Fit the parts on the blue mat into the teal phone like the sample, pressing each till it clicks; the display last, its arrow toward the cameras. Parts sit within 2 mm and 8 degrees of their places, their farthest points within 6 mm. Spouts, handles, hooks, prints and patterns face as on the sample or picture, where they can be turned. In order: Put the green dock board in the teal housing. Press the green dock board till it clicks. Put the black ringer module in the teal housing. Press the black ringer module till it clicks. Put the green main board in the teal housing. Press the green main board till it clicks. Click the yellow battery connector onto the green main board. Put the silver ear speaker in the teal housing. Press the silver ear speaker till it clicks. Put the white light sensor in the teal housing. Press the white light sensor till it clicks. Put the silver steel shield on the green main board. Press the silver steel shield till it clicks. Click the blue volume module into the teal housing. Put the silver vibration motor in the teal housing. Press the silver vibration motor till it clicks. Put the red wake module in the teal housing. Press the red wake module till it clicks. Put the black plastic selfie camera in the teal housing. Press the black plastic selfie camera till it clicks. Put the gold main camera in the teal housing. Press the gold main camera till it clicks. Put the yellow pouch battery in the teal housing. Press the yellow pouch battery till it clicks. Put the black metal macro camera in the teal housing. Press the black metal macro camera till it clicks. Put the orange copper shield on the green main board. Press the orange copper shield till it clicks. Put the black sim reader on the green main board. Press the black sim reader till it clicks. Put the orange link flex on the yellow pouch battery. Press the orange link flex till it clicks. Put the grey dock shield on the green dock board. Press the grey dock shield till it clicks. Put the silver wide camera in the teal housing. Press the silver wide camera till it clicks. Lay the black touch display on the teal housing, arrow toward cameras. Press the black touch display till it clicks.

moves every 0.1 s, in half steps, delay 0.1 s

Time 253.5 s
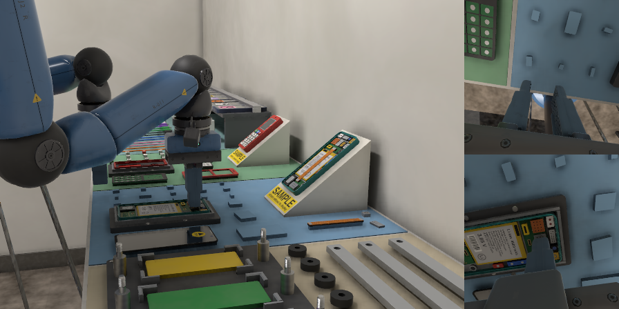C513 R482575475500600500597500525000e433536415 L431572505500600500524500403030e354521523

R500516500
R500518500
R500522500
hold
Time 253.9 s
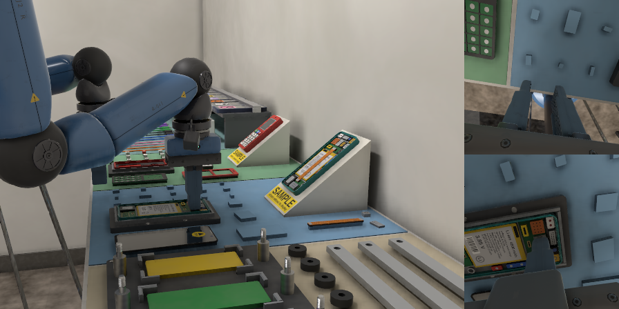C513 R482576475501600500597499525000e433536414 L431572504500600500523500403030e354521523

hold
R500510500
R500500500
R500490500
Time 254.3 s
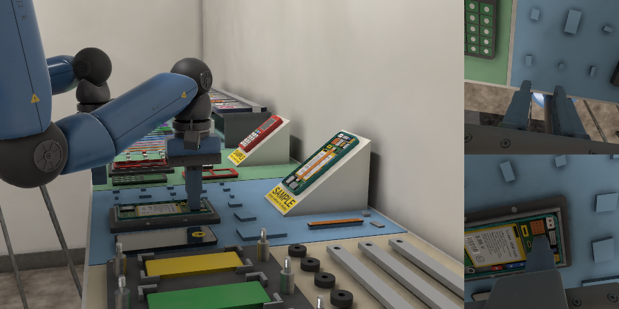C513 R482576475500600500597500525000e433536414 L431572505500600500524500403030e354521523

R500480500500502500524
R506478496500506500500
R518484495500514500500
R530492494500522500500
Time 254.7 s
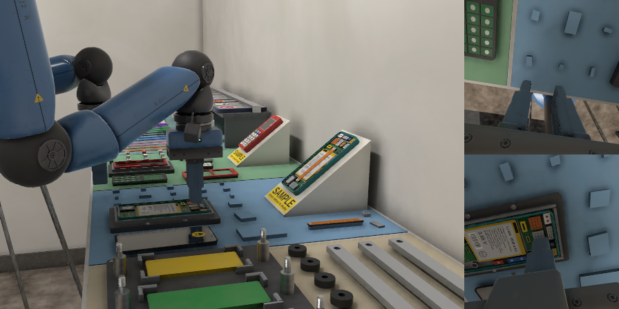C513 R483573474500600500598500521000e433536415 L431572505500600500524500403030e354522523

R541498491500528500500
R547500489500534500500
R549500489500536500500
R549500489500536500500
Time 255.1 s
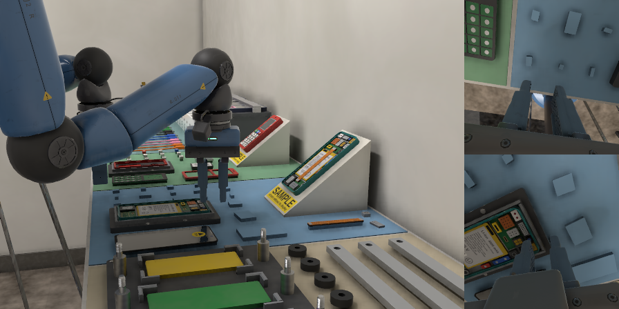C513 R492572472500600500600500499024e437535418 L431572505500600500524500403030e354521523

R551498489500536498500
R549500489500536498500
R549500491500536500500
R551500489500536500500
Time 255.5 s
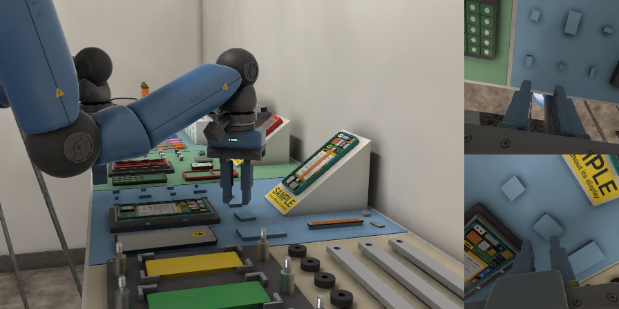C513 R503572470500600500596500471024e442534420 L431572505500600500524500403030e354521523

R551498489500538500500
R549500489500536500500
R549500489500536500500
R549498489500536498500
